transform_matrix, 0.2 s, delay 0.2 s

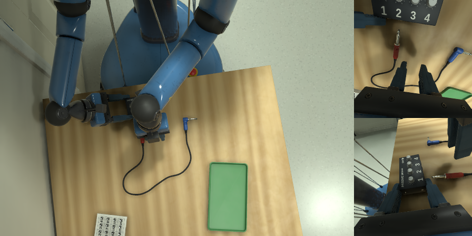R 344 -87 29, -15 80 -57, 98 18 0, 55. L 441 4 54, 22 6 -97, -15 99 2, 30. Base. Camera 583 78 1354, -15 -1 -99, 3 100 -1
right matrix: -0.102 0.983 -0.152 0.344 0.565 0.183 0.804 -0.087 0.818 -0.004 -0.574 0.029; gripper: 0.055
left matrix: -0.964 -0.148 0.223 0.441 -0.138 0.989 0.058 0.004 -0.229 0.025 -0.973 0.054; gripper: 0.030
base: 0.000 0.000 0.000

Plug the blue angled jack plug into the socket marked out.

right matrix: -0.100 0.983 -0.151 0.344 0.565 0.181 0.805 -0.087 0.819 -0.005 -0.574 0.028; gripper: 0.045
left matrix: -0.998 -0.052 0.031 0.418 -0.052 0.999 0.011 0.084 -0.031 0.009 -0.999 0.052
